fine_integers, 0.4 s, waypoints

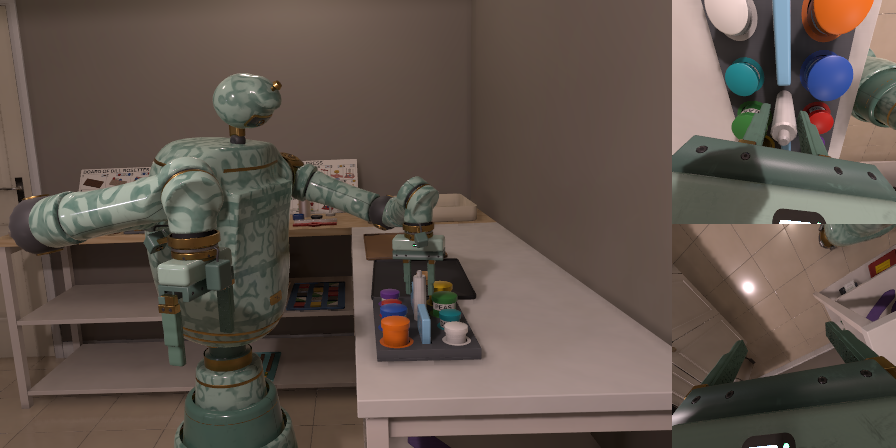R 341 -564 192, 1 0 -100, -1 100 0, 110. L 512 17 101, 1 1 -100, -100 -7 -1, 38. Base. Camera 798 -1185 490, -37 91 -19, 93 37 -4
34139,-56376,19196,-120,31323,-65,11000,51211,1714,10136,-22912,21313,32,3830,0,0,0

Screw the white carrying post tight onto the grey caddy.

34131,-56312,19241,-119,31321,-79,11000,51177,1807,10153,-27392,15089,-35,3830,-4,16,7
